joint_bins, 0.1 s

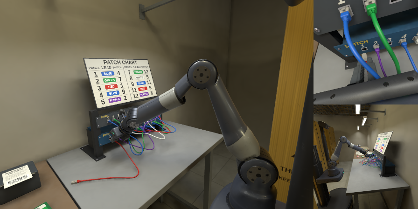R joints -21 35 83 -41 20 51, 664 180 943, 75 5 -66, 6 -100 0, 10. Torso joints 404. Base. Camera -25 585 1298, 66 -71 -22, -74 -68 -3

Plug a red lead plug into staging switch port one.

128 128 127 129 128 127 1 128 128 128 128
